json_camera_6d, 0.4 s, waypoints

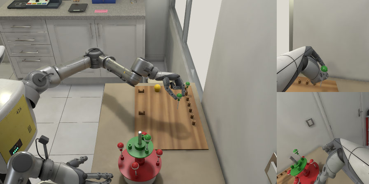R -142 255 849, 57 2 82, 73 44 -52, 104, tips 9 -10 133, 25 112 135, 7 113 135, -11 113 131. L 193 15 1193, 40 91 -12, -92 39 -10, 10, tips 15 -32 134, 17 -68 135, 7 -48 68, -11 -47 60. Base. Camera 986, 0 -78 -62
{"right": {"position": [-0.142, 0.255, 0.849], "rotation": [0.370, -0.899, -0.234, 0.731, 0.438, -0.523], "gripper": 0.104, "thumb": [0.009, -0.010, 0.133], "index": [0.025, 0.112, 0.135], "middle": [0.007, 0.113, 0.135], "ring": [-0.011, 0.113, 0.131]}, "left": {"position": [0.193, 0.015, 1.193], "rotation": [0.043, -0.148, -0.988, -0.916, 0.389, -0.098], "gripper": 0.010, "thumb": [0.015, -0.032, 0.134], "index": [0.017, -0.068, 0.135], "middle": [0.007, -0.048, 0.068], "ring": [-0.011, -0.047, 0.060]}, "base": [0.000, 0.000, 0.000]}

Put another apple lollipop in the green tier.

{"right": {"position": [-0.142, 0.255, 0.849], "rotation": [0.369, -0.899, -0.235, 0.731, 0.437, -0.524], "gripper": 0.104, "thumb": [0.009, -0.010, 0.133], "index": [0.025, 0.112, 0.135], "middle": [0.007, 0.113, 0.135], "ring": [-0.011, 0.113, 0.131]}, "left": {"position": [0.103, 0.033, 1.065], "rotation": [-0.167, -0.165, -0.972, -0.971, 0.198, 0.133], "gripper": 0.000, "thumb": [0.016, -0.045, 0.131], "index": [0.019, -0.053, 0.130], "middle": [0.007, -0.048, 0.068], "ring": [-0.011, -0.047, 0.060]}, "base": [0.000, 0.000, 0.000]}
